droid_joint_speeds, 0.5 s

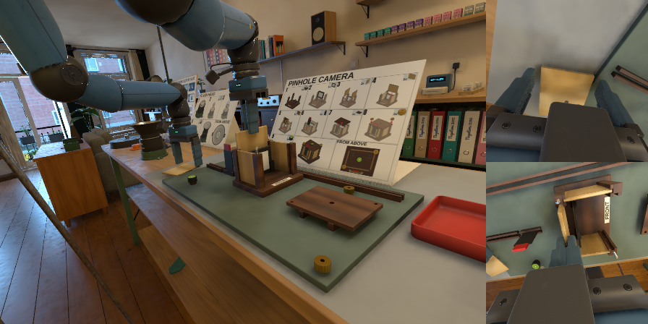R joints -36 31 65 0 -97 36, 519 98 151, 0 0 -100, 0 -100 0, 4. L joints 24 9 79 0 -87 -8, 451 383 35, 0 0 -100, 28 -96 0, 92. Torso joints 821. Base. Camera 147 -376 240, 55 78 -28, 79 -60 -11

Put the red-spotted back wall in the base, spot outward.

[0.00, 0.03, -0.29, 0.00, 0.27, 0.00, 1.00, 0.00, 0.01, -0.09, 0.00, 0.07, 0.00, 0.02, 0.000, 0.000, 0.000, 0.000]
